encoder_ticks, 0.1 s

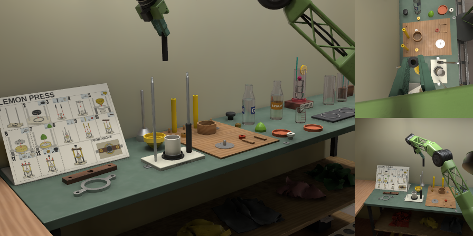R joints -7 42 47 -29 108 118, 947 -6 429, -24 -49 -84, -90 44 0, 19. Torso joints 560. Base. Camera 439 1525 536, 28 -92 -25, -96 -29 -3
1972,2521,2583,1722,3281,3389,19,560,0,0,2048

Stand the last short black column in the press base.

1967,2526,2565,1721,3295,3386,10,560,0,0,2048
